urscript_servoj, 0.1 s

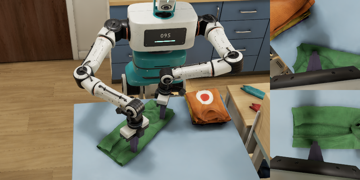R joints 73 33 -77 80 75 -91 9, 535 -195 837, 0 0 -100, -59 81 0, 0. L joints 89 8 -102 104 86 -78 -17, 347 -29 839, 0 0 -100, 92 -40 0, 0. Torso joints 344. Base. Camera 1487 -335 2037, -74 11 -66, 13 99 2
servoj([1.2739, 0.5762, -1.3377, 1.3979, 1.3109, -1.5957, 0.1561]) # right
rq_move(255) # right
servoj([1.5598, 0.1416, -1.7858, 1.8150, 1.5062, -1.3622, -0.2981]) # left
rq_move(255) # left
set_torso([0.344])
set_base([0.000, 0.000, 0.0000])

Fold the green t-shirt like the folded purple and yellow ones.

servoj([1.2822, 0.5028, -1.3480, 1.3430, 1.3031, -1.5927, 0.0797]) # right
servoj([1.5568, 0.1604, -1.7881, 1.8559, 1.4940, -1.3631, -0.1872]) # left
